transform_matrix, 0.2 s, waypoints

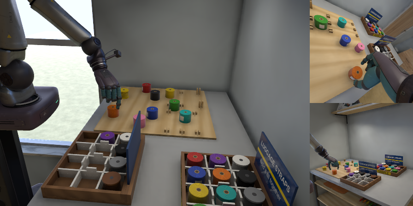R 415 4 65, 0 0 -100, 65 -76 0, 38, tips 15 10 124, 15 84 126, 7 44 74, -9 40 66, -22 39 59. Base. Camera 576 -857 455, 1 91 -41, 100 0 2
matrix: 0.761 0.648 0.000 0.415 0.648 -0.761 0.002 0.004 0.001 -0.001 -1.000 0.065; gripper: 0.038; thumb: 0.015 0.010 0.124; index: 0.015 0.084 0.126; middle: 0.007 0.044 0.074; ring: -0.009 0.040 0.066; little: -0.022 0.039 0.059
base: 0.000 0.000 0.000

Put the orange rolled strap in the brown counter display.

matrix: 0.762 0.648 0.000 0.415 0.648 -0.762 0.002 0.005 0.001 -0.002 -1.000 0.051; gripper: 0.040; thumb: 0.015 0.009 0.124; index: 0.015 0.085 0.126; little: -0.021 0.039 0.059
